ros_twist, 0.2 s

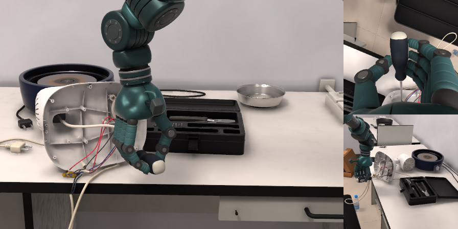R 377 439 92, -10 -15 -98, -41 91 -10, 24, tips 0 -23 145, 35 19 146, 12 20 146, -12 18 146, -35 16 146. Camera -571 403 510, 94 -1 -33, 0 -100 2

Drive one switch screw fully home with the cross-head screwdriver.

twist: {linear: {x: 0.003, y: 0.006, z: 0.000}, angular: {x: -0.59, y: -0.30, z: 0.09}}
gripper: {position: 0.009}
thumb: {thumb_x: 0.000, thumb_y: 0.000, thumb_z: 0.000}
index: {index_x: 0.000, index_y: 0.000, index_z: 0.000}
middle: {middle_x: 0.000, middle_y: 0.000, middle_z: 0.000}
ring: {ring_x: 0.000, ring_y: 0.000, ring_z: 0.000}
little: {little_x: 0.000, little_y: 0.000, little_z: 0.000}
